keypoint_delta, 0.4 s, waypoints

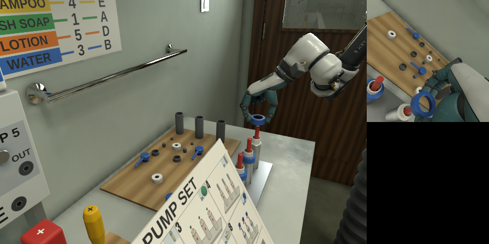R 214 322 698, 0 100 0, -92 0 39, 36, tips 15 20 124, 23 71 125, 6 70 125, -10 43 56, -22 42 50. Base. Camera 515, -1 43 90, 100 3 0

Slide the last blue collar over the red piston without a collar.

R499504500488501506516501496t501512498i499494499m500495498r500500500l500500500 B500500500
